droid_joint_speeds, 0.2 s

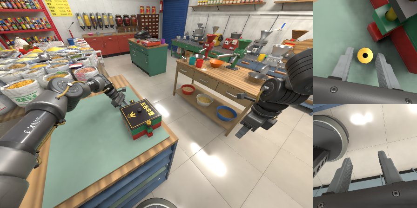R joints 136 56 -125 133 -77 21 130, 389 -365 192, 1 0 -100, 54 -84 1, 46. L joints 92 15 -134 38 -35 61 44, 696 216 34, -7 -52 -85, -99 13 0, 39. Torso joints 749. Base. Camera 134 0 572, 75 0 -66, 0 -100 0

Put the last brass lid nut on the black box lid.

[0.00, 0.00, 0.00, 0.00, 0.00, 0.00, 0.00, 0.58, 0.00, 0.00, 0.00, 0.00, 0.00, 0.01, 0.00, 1.00, 0.000, 0.000, 0.000, 0.00]
